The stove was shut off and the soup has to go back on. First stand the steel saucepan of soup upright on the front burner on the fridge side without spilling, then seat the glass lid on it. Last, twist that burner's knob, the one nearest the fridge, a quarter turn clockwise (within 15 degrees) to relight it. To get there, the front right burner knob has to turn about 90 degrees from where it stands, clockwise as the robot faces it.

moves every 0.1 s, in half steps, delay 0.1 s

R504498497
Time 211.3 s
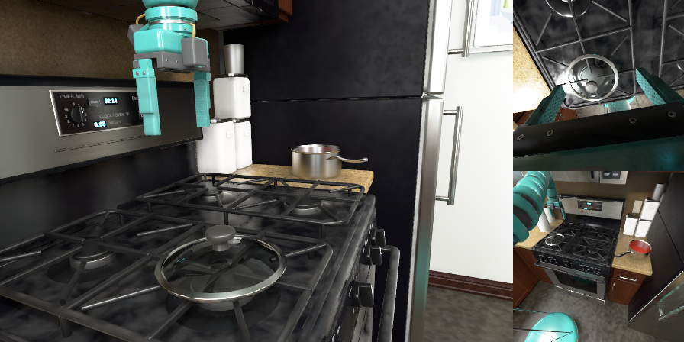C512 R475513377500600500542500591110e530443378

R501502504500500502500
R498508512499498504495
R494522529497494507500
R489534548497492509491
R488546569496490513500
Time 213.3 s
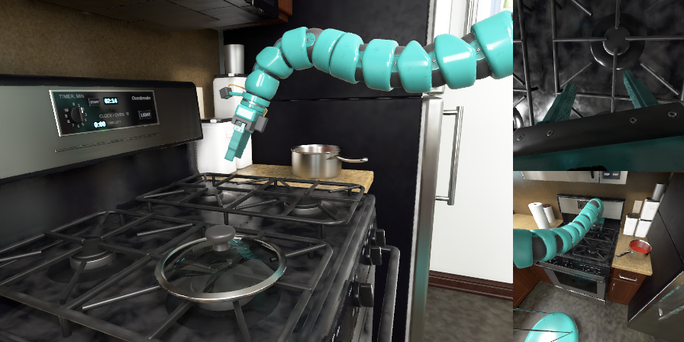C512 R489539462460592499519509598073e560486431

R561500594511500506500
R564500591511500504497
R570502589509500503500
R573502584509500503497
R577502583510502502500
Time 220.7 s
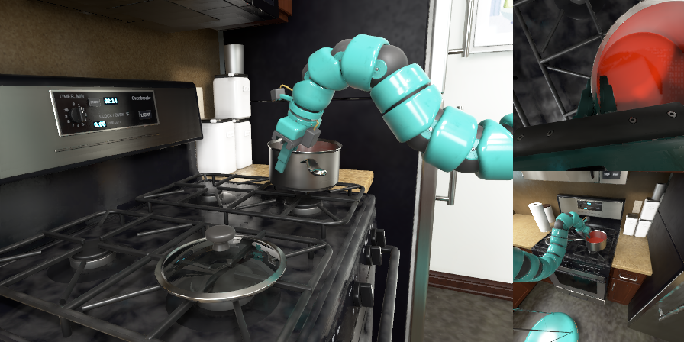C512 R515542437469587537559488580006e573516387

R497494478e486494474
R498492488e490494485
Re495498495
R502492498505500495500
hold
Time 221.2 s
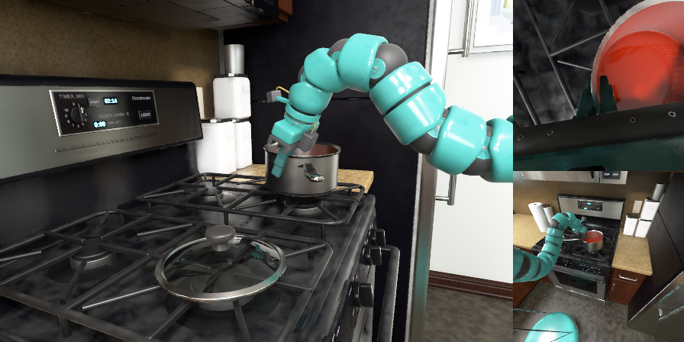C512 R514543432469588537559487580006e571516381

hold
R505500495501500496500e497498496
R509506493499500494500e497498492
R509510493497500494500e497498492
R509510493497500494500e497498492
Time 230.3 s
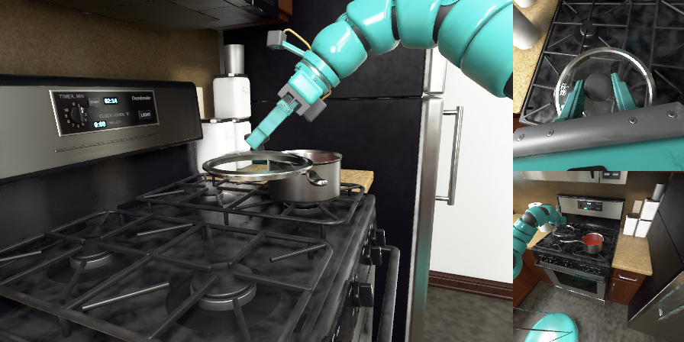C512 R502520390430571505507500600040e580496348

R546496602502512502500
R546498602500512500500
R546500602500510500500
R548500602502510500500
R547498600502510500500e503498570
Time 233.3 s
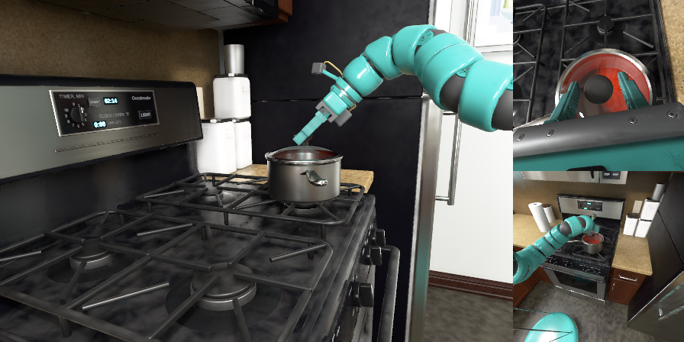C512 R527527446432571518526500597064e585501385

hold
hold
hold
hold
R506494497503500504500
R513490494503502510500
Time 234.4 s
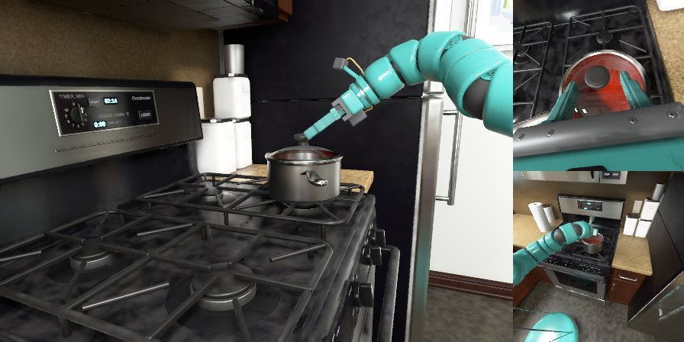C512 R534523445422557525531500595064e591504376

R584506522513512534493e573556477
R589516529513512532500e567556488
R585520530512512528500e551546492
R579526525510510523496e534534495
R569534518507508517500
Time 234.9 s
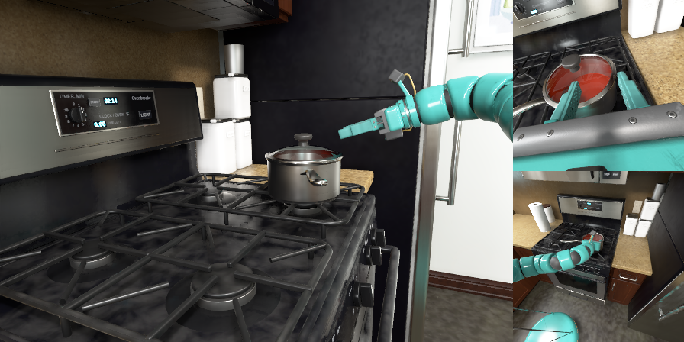C512 R555525450413529540542499591057e608516370

R562542511506506513497e519532503
R559554505506504511500e535552501
R556576494503502506496e556574494
R559590491500502502500e559572491
R559596489500500502500
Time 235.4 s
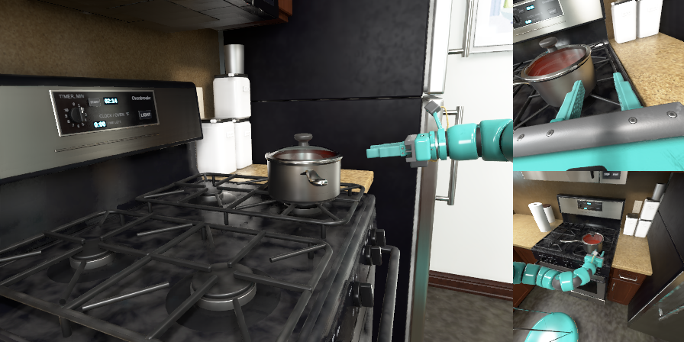C512 R572539453413515546547500588046e616529369

R552596484
R541600474500498500496
R527602464500496500500
R516602459500494498500
R508596460500494498500
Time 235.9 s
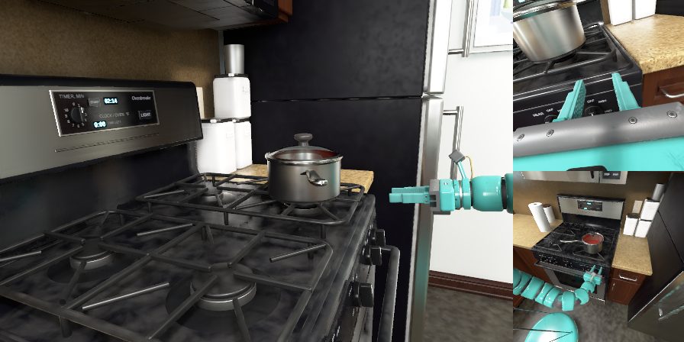C512 R584566448412512545546500589042e628543366

R506584463500494498500
R505564469
R503542479499496496500
R500522488
R501506496
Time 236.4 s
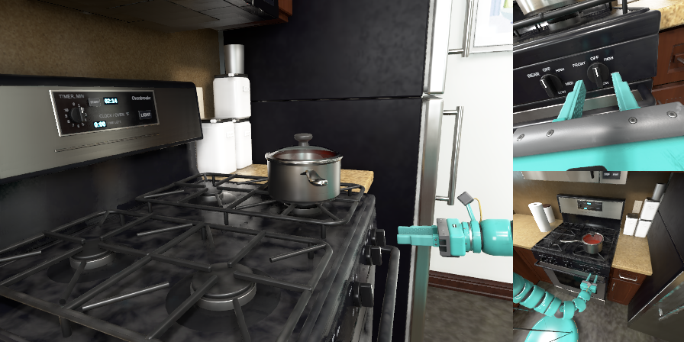C512 R585586439410513542542500591042e635549365

hold
hold
hold
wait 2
R498500500
hold
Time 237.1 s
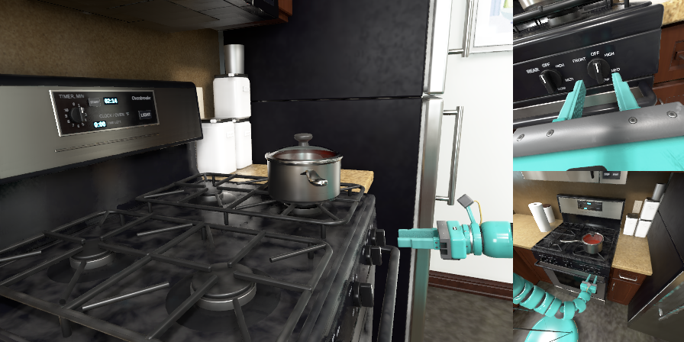C512 R585587439410514541541500591042e635549365

hold
hold
R490500501500500500496
R479502507500500500493
R468502513
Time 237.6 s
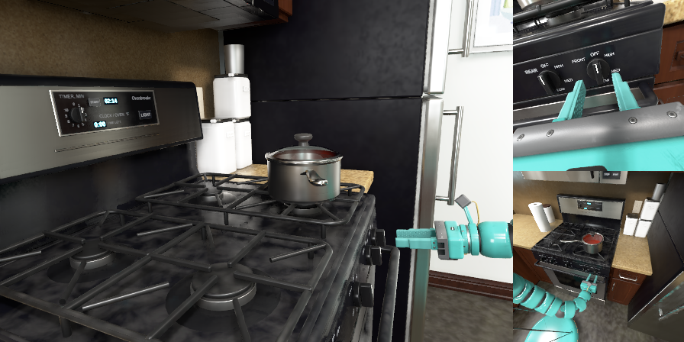C512 R584587440410514541541500591042e635549366

R462504514498500500492
R463504510
R473502508
R488500504
R498500498
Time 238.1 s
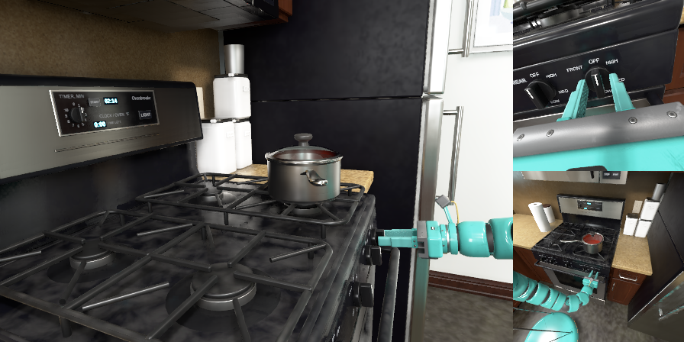C512 R575588444410513541541501591034e631549370

hold
R500500498502502500466
hold
R502498498500500500500
hold
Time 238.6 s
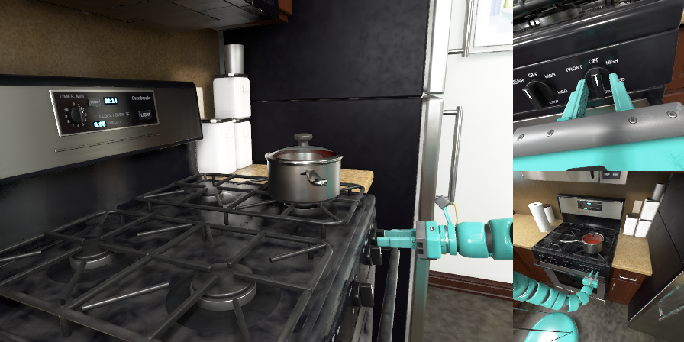C512 R575588444410514542542500591034e630549370

hold
hold
hold
hold
R500500498485502506500
R500500498466506515500
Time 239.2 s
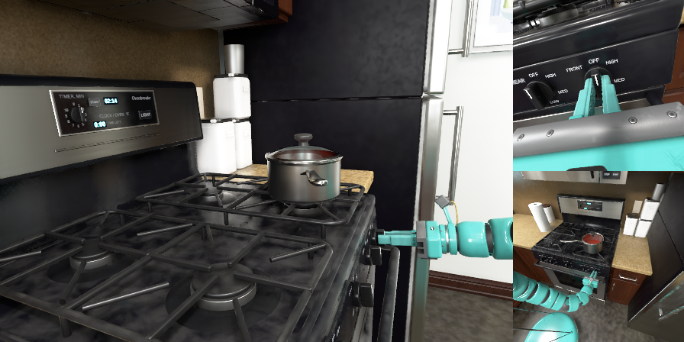C512 R575588443410514541542502591012e631549370

R500500498443508525500
R500500498424512534500e487496506
R500500498411514540500
R500500498407514542500
R500500498407514542500
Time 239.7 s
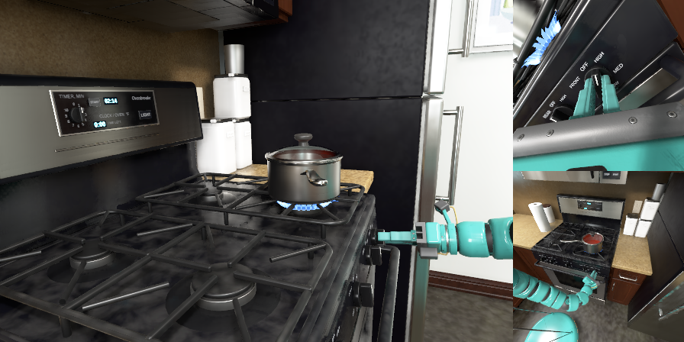C512 R575588443410514541540565565012e628548371

R500500498409514540500
R500500498421512536500
R500500498437510528500
R500498498458506518500
R500498498475504512524
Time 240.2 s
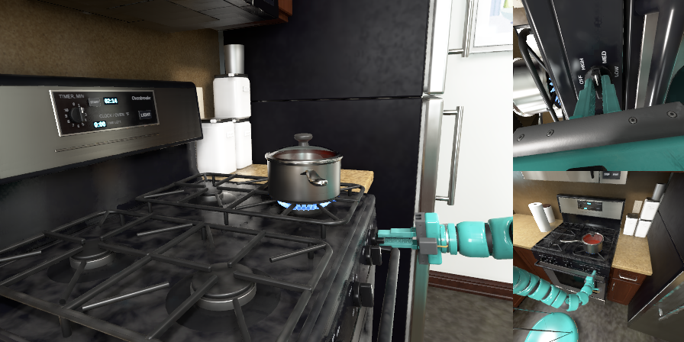C512 R575588443410514542516599501012e626548371

hold
hold
hold
R502498500500500500500
hold
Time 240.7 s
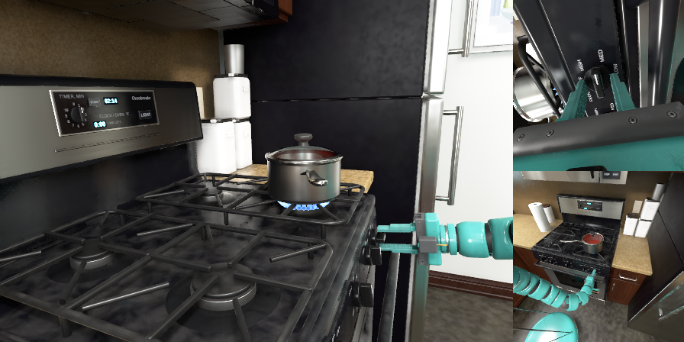C512 R575588443410514542512599494036e626548371

R502500500
hold
R500498498
hold
hold
R509498495
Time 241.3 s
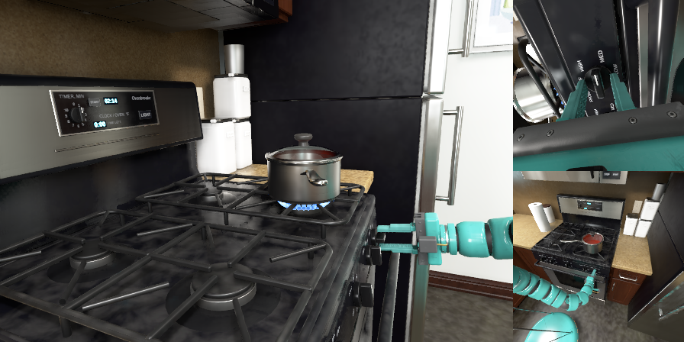C512 R575588443410514541512599494036e626548372

R521496489500500500507
R540492482e510500486
R555490474500500500512
R560488469
R558490471502500502506
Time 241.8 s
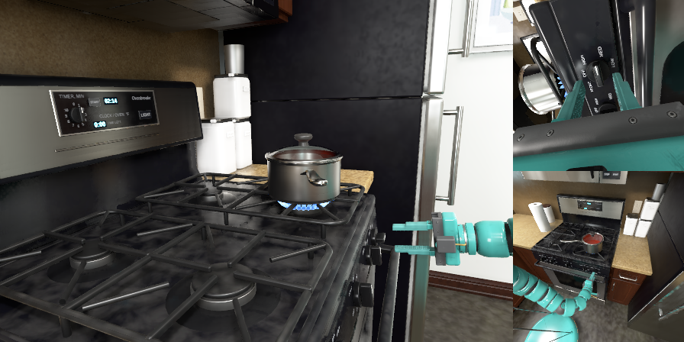C512 R585587439410515542513599493048e628548368

R543492477
R526496484500498502500
R511496490
hold
hold
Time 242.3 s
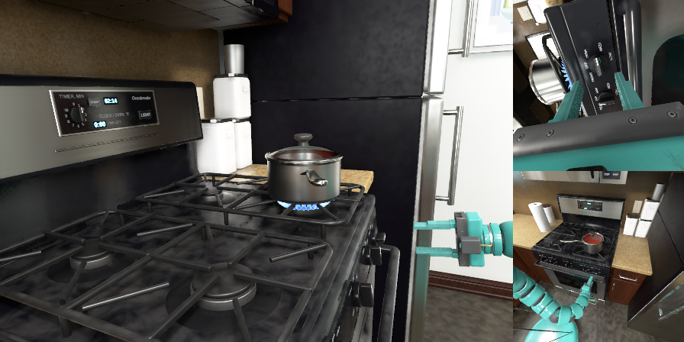C512 R593585435410514541513599494050e634548364

hold
hold
hold
hold
hold
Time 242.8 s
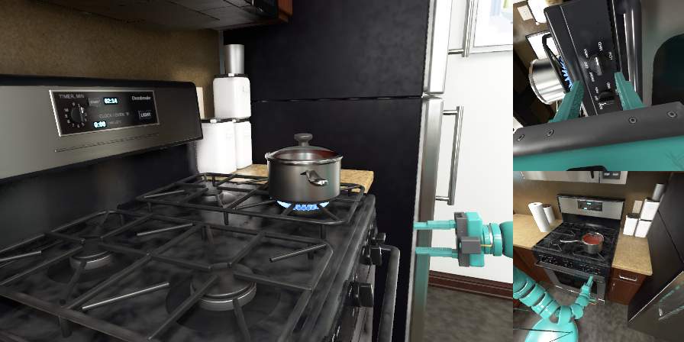C512 R593585435410514541513599494050e634548364

hold
hold
hold
hold
hold
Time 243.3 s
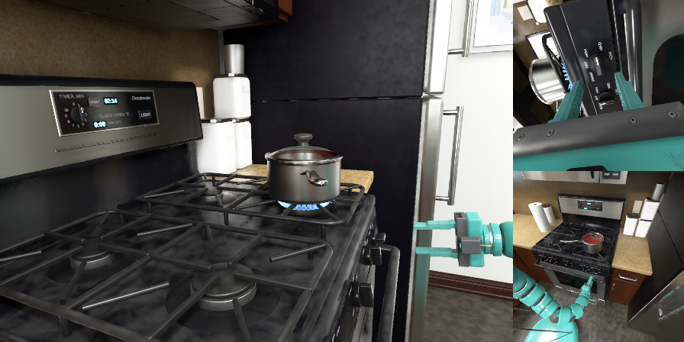C512 R593585435410514541512599494050e634548364

done
